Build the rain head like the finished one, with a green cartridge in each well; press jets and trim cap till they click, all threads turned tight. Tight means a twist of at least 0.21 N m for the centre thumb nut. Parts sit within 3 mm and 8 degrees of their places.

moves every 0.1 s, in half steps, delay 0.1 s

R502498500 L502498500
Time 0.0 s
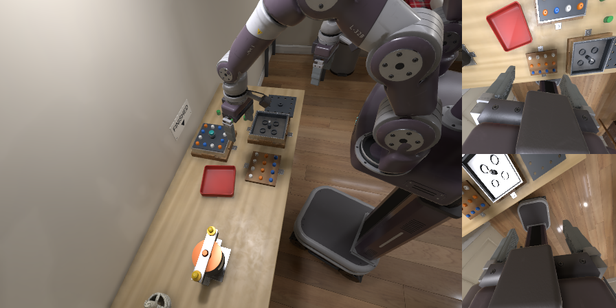C553 R567638431501600500558500581094e605523419 L491642379501600500557500582094e534536356

B503499505
B511496518
B522492536
R497502505 B531489551
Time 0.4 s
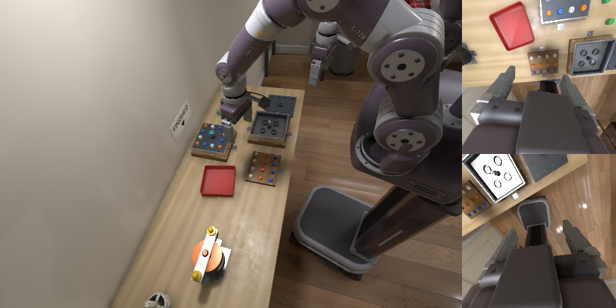C553 R561637432500600500553500585094e599523422 L488642375501600500553500585094e532536355

B537487560
B540486565
B539486563
B534488556
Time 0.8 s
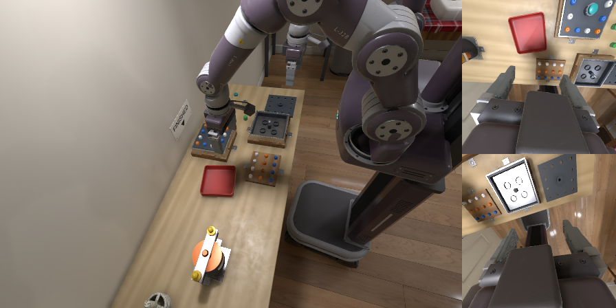C553 R537638435501600500537500593094e577524431 L476642366501600500536500593094e524536353

B527491545
B517494529
B507497512
hold
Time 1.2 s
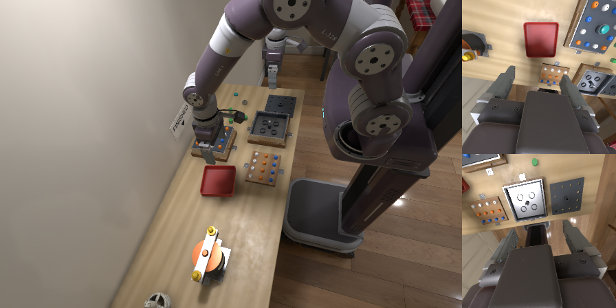C553 R525638434501600500528500596094e566523434 L471642359501600500527500596094e520535351

hold
hold
hold
hold
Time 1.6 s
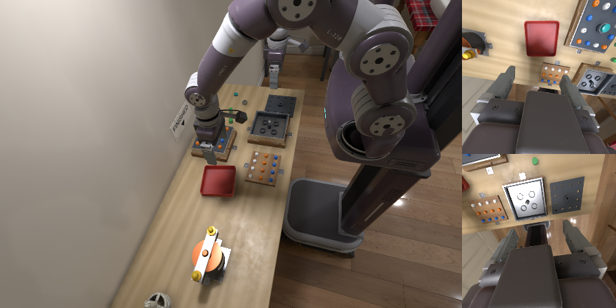C553 R526638433501600500528500596094e566523434 L472642359501600500527500596094e520536351

hold
hold
R502500500500500500460
R492514503500498502460
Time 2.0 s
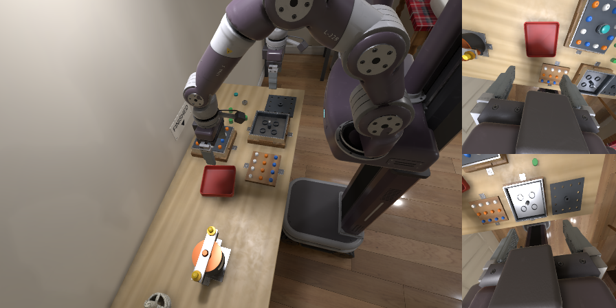C553 R526638434501600500528500596086e566524434 L472642359501600500527500596094e520536351

R481532509500496502460
R466556516500494502488
R451576521500494502500
R445588524500494500500
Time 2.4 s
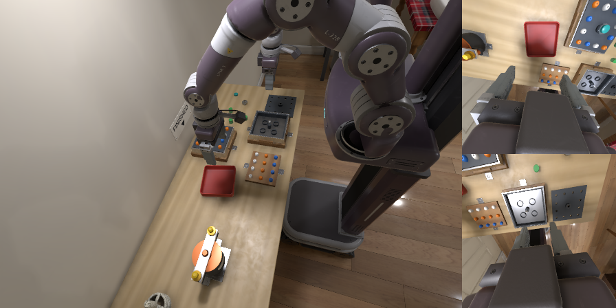C553 R518649437500600500524500597044e553531436 L472642359501600500527500596094e520536351

R443592524500494500500
R443592524500494502500
R444592526
R444592526501496504500
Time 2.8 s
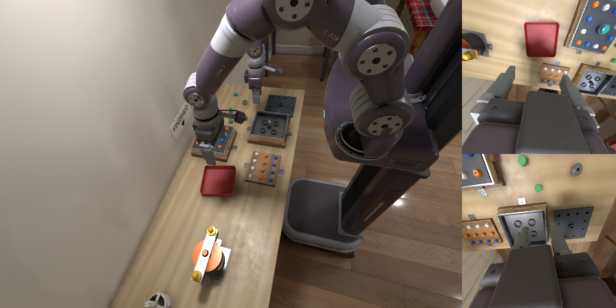C553 R506670442501600500521500598044e535549440 L472642359501600500527500596094e520536351

R445592524501494504500
R453584520500494502500
R462572517500494502500
R477550510
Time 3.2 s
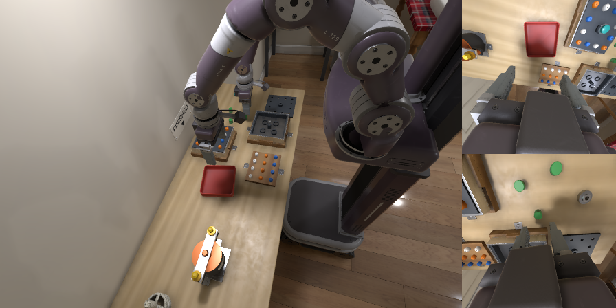C553 R495689446501600499516500599044e525568444 L472642359501600500527500596094e520536351

R490532504
R498514502
R502504500
hold
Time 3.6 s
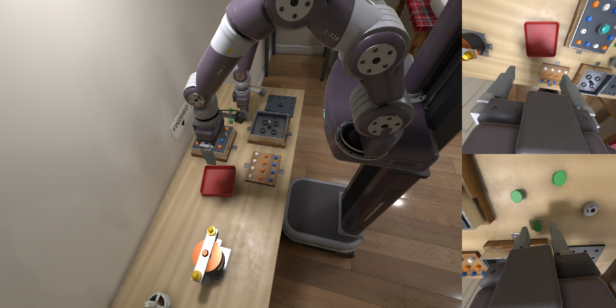C553 R494693447500600500516500599044e524572444 L472642359501600500527500596094e520536351

hold
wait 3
R502496502
hold
R502496500
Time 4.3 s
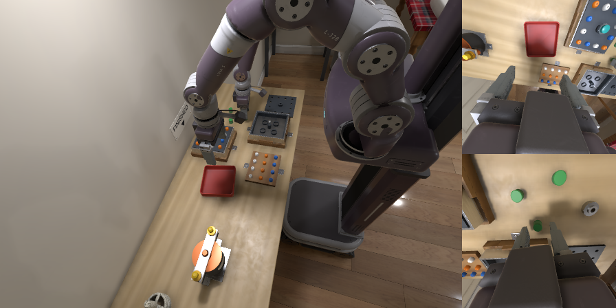C553 R494693447500600500516500599044e524572444 L472642359501600500527500596094e520536351

hold
hold
R502508498
R501518494
R503522495
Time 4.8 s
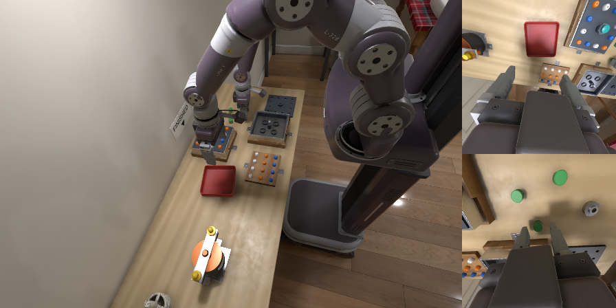C553 R494695446500600500516500599044e523574444 L472642359501600500527500596094e520536351

R504520497
R502512500
hold
hold
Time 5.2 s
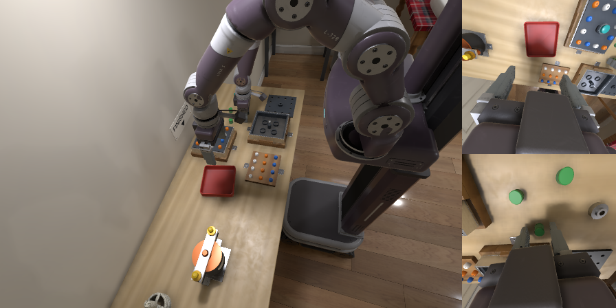C553 R494698446500600500516500599044e523576443 L472642359501600500527500596094e520536351

R502496500500500500460
R502498500500500500460
R502500500500500500468
hold
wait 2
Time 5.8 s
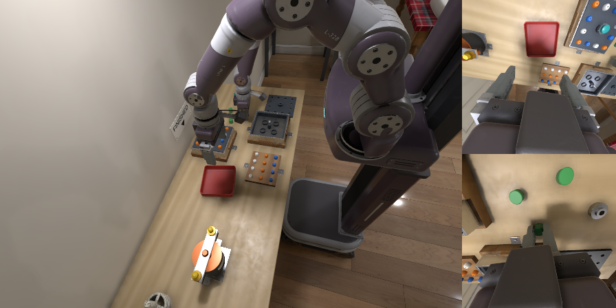C553 R494698446500600500516500599019e523576443 L472642359501600500527500596094e520536351

R502486500
R504468497500498500500
R512444486500494500500
R524428472500492500500
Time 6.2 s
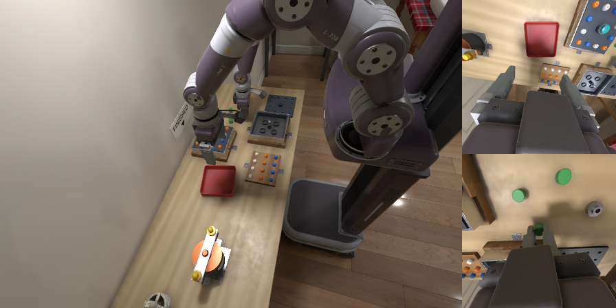C553 R495691444500600500514500599019e525570442 L472642359501600500527500596094e520536351

R538434451500492500500
R551450430500492500500
R555466421500492498500
R555476419500492498500
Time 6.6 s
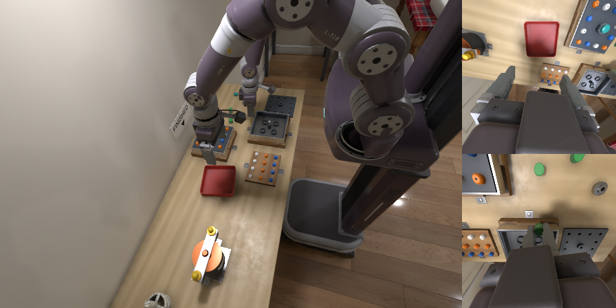C553 R504680431499600501508500600019e531557433 L472642359501600500527500596094e520536351

R549490431500492498500
R541504446498492498500
R527522467
R512536486
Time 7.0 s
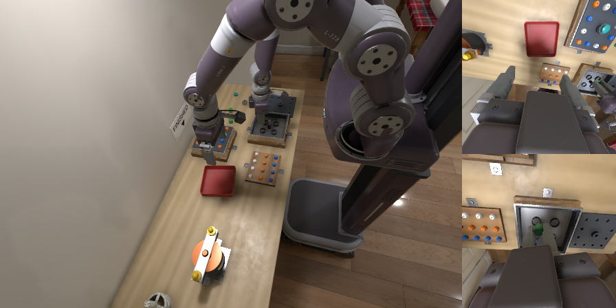C553 R512681420500600500503500600019e533556424 L472642359501600500527500596094e520536351

R506534497
R502522500
R502512500
hold
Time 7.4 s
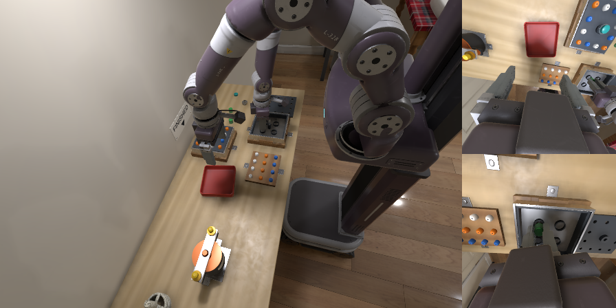C553 R512686419500600500503500600019e530561423 L472642359501600500527500596094e520536351

hold
hold
R502498502
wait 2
R504502501
R506506501
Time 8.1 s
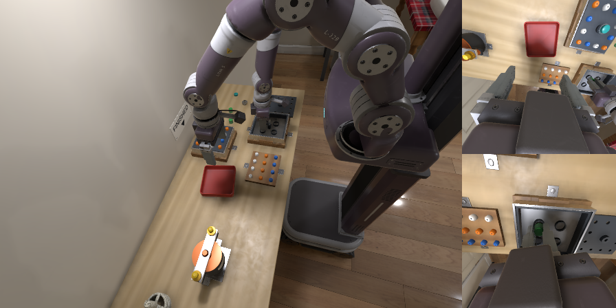C553 R513686419500600500503500600019e530562423 L472642359501600500527500596094e520536351

R504508499
R502508500
R502512502
R502516502
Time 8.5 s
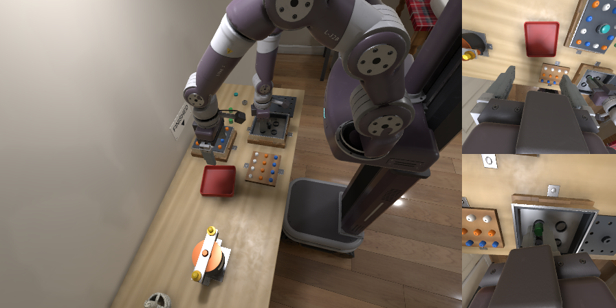C553 R513689419500600500503500600019e530564423 L472642359501600500527500596094e520536351

hold
hold
hold
R502510500
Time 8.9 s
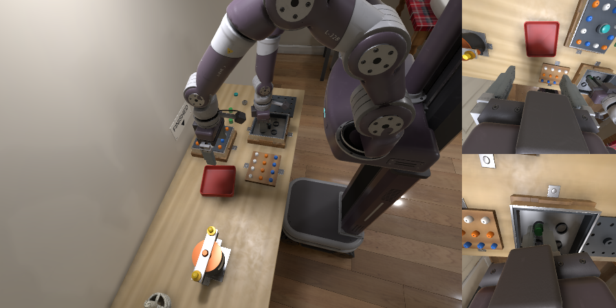C553 R513690419500600500503500600019e529564423 L472642359501600500527500596094e520536351

R502514500
R504514501
R504516501
hold
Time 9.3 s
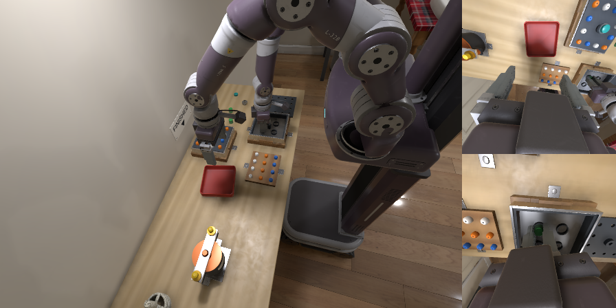C553 R513691419500600500503500600019e529565423 L472642359501600500527500596094e520536351

hold
R504506501
R504500501500500500511
R504498501
hold
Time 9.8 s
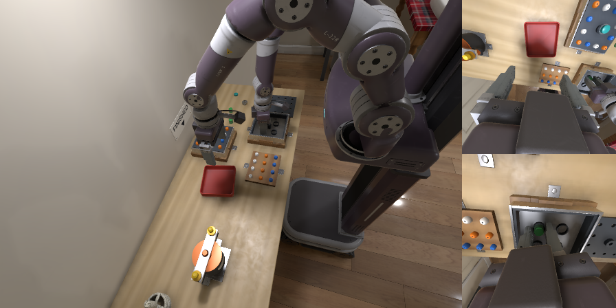C553 R513691419500600500503500600030e529565423 L471642359501600500527500596094e520536351

hold
R502496500
R500482500
R500470502
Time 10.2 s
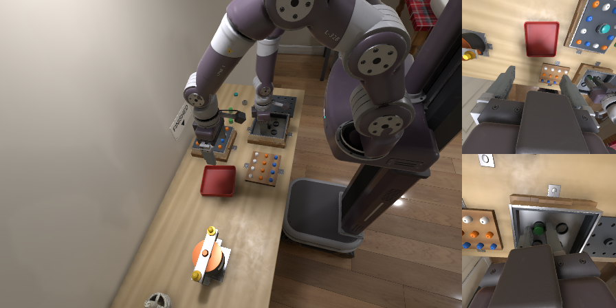C553 R513689419500600500503500600030e530564423 L472642359501600500527500596094e520536351

R499468504
R492474510500502500514
R466488524500508500500
R438500541500514500500
